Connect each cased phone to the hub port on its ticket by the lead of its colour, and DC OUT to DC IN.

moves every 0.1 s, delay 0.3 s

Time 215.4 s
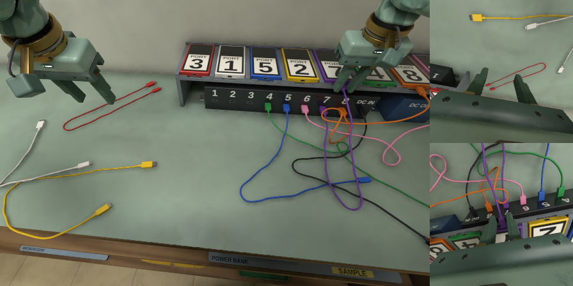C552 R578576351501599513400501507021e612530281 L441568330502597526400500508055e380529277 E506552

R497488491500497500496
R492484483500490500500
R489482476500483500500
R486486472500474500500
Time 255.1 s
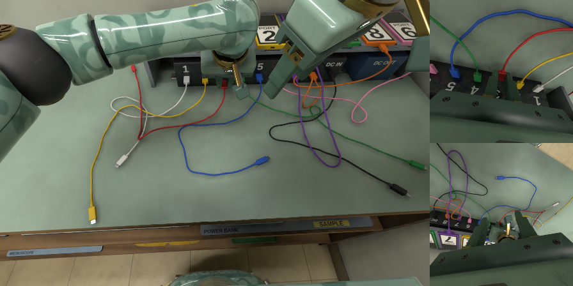C558 R528551308484596521421500438055e608508290 L508592353497592540400500494015e443540302 E497557

hold
hold
hold
hold
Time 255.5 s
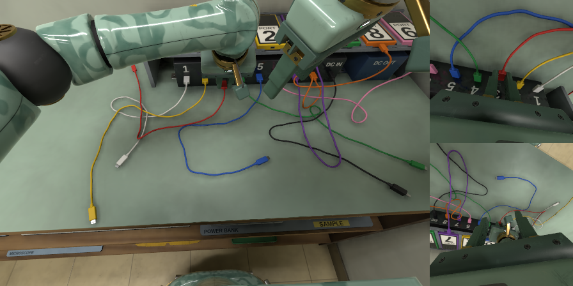C558 R528551308484596521421500438055e608508290 L508592353497592540400500494015e443540302 E497557

hold
hold
L500500502501499499500
L500501505
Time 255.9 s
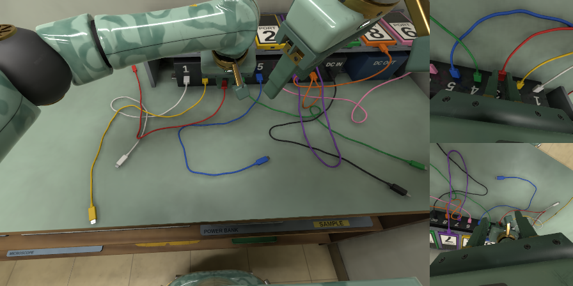C558 R528551308484596521421500438055e608508290 L508592353497592540400500494015e443540302 E497557

L499501508501500500500
L500500509501500500500
L500500509502500500500
L499500510502500500500
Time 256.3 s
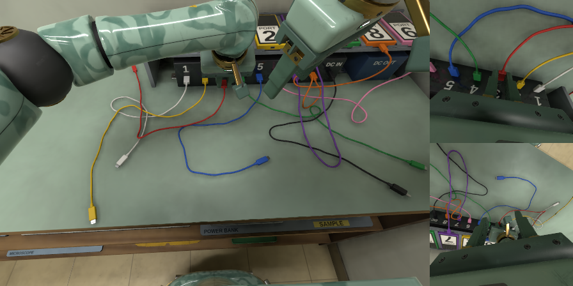C558 R528551308484596521421500438055e608508290 L508592355498591541400500494015e444541302 E497557

L499500509502500500500
L499500509
L499500511504500500500
L499500510505500500500
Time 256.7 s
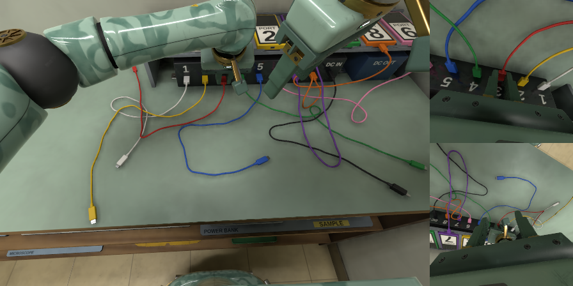C557 R528551308484596521421500438055e608508290 L508593359498591542400500493015e445542302 E497557

L499500509503500500500
L499499508500500500500
L499499505499500500500
L499499502499500500500
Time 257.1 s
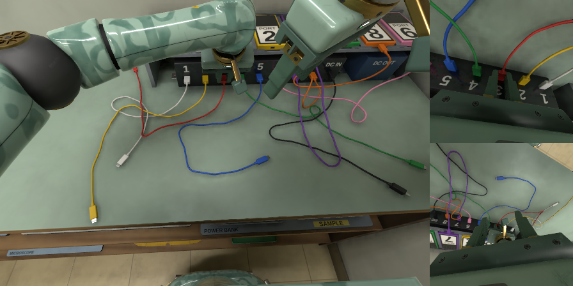C557 R528551308484596521421500438055e608508290 L508593361498590543400500494015e446542302 E497557

L500499501
hold
hold
L500499500
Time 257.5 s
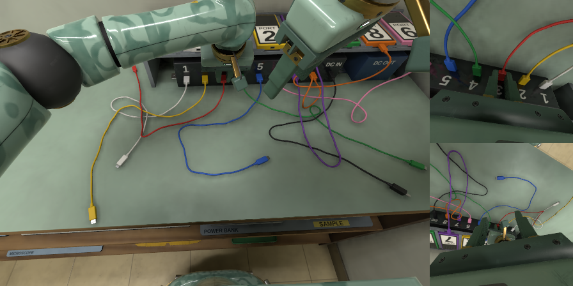C557 R528551308484596521421500438055e608508290 L508593360497591540400500494015e446542302 E497557

L500499499
hold
hold
L500499499500499500511
hold
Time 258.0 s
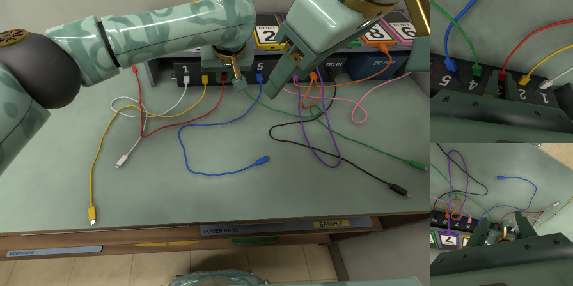C558 R528551308484596521421500438055e608508290 L508593360498591541400500494015e446542301 E497557

hold
hold
R501499500 L500499498500500500496
R505497502 L500494494500501500500
R512494505 L501488489500502500500
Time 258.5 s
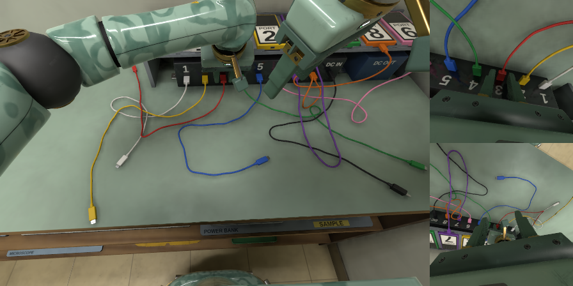C558 R528551308484596521421500438055e608508290 L508592359497591541400500493026e446541301 E497557

R523489510 L504480477500506500500
R533484516 L506475464500512500500
R537482518 L508477455500521500500
R536484516 L510483451499529500500
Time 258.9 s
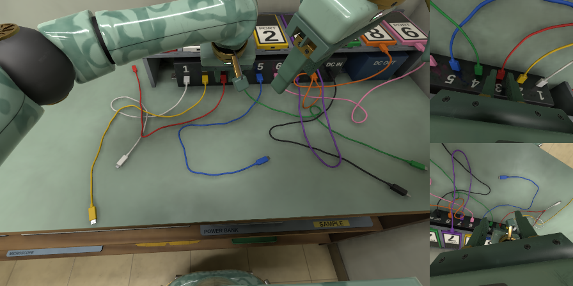C558 R533549311484596521421500438055e613509286 L509587354499591541400500498022e443539302 E497557

R526489512 L511489450499533500500
R515493507 L512494450499535501500e484511498
R507496503 L512499451500537501500
L513503450500537500500
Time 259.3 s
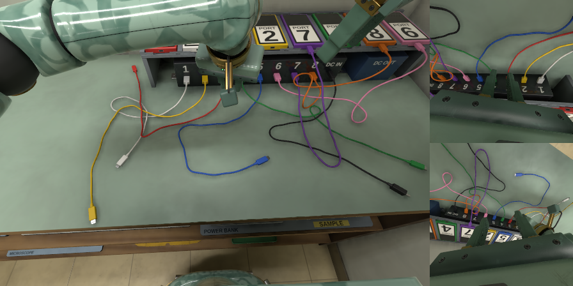C557 R548542318483596521422499438055e620511280 L513580333516591538407501537022e433536301 E497557

L514509450499533500500
L515514452499528500500
L516518461499520500500
L514520473500511500500
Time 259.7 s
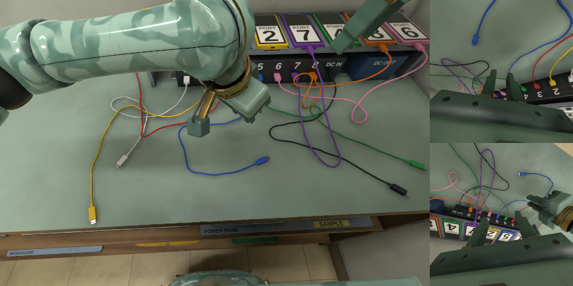C557 R549541319484596521421500438055e621511279 L520582309534591524443500582022e430543300 E497557

L509516485500505500500e510516499
L505510494
L502504499
hold
